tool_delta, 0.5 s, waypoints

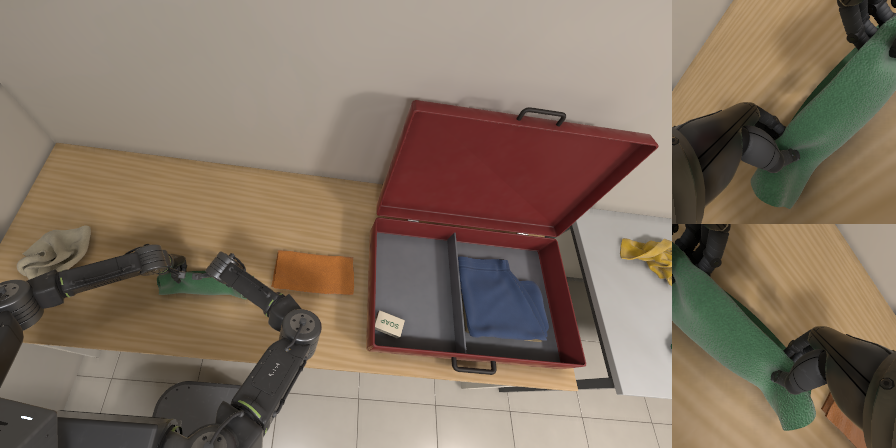R -211 1138 341, 1 92 -40, -2 40 92, 5, tips 15 32 104, 19 51 105, 3 49 104, -11 46 102, -23 48 92. L -373 1139 353, -6 92 -39, -16 -40 -91, 12, tips 16 -28 104, 19 -52 106, 3 -52 105, -10 -49 101, -23 -49 92. Base. Camera 1965, 11 89 45, 99 -12 0

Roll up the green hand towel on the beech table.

R500513494468500500526t497481500i499510500m500512501r500516500l500516500 L500487494532500500520t495514500i499489499m500489500r500487501l500484500 B500500500
